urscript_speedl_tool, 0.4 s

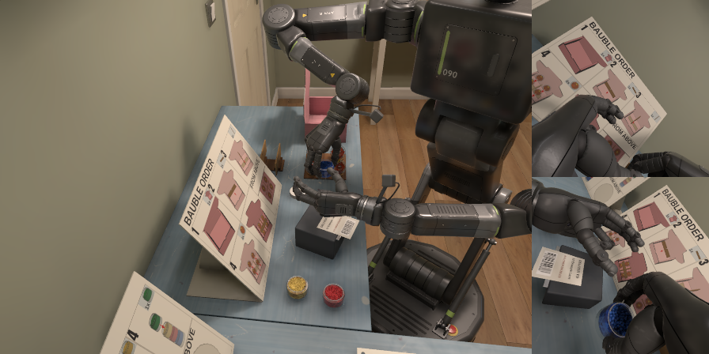R 110 677 825, 0 100 1, -81 1 -59, 44, tips 15 14 125, 24 73 125, 6 74 125, -10 41 57, -21 40 52. L 74 635 740, -38 0 92, 92 0 38, 78, tips 15 0 125, 23 -93 126, 6 -93 125, -10 -40 66, -21 -39 59. Base. Camera 829, -5 64 76, 100 7 0

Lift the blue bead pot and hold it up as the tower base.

speedl(in_tool([0.011, 0.106, -0.171, 0.01, 0.01, -1.43]), a=5) # right
rq_move(176) # right
set_thumb([0.002, 0.002, -0.002]) # right
set_index([0.000, 0.000, 0.000]) # right
set_middle([0.000, 0.000, 0.000]) # right
set_ring([-0.002, 0.002, -0.002]) # right
set_little([-0.001, 0.003, -0.003]) # right
speedl(in_tool([0.001, 0.002, 0.000, 0.00, 0.00, 0.00]), a=5) # left
rq_move(47) # left
set_thumb([0.000, 0.000, 0.000]) # left
set_index([0.000, 0.000, 0.000]) # left
set_middle([0.000, 0.000, 0.000]) # left
set_ring([0.000, 0.000, 0.000]) # left
set_little([0.000, 0.000, 0.000]) # left
set_base([0.000, 0.000, 0.000])
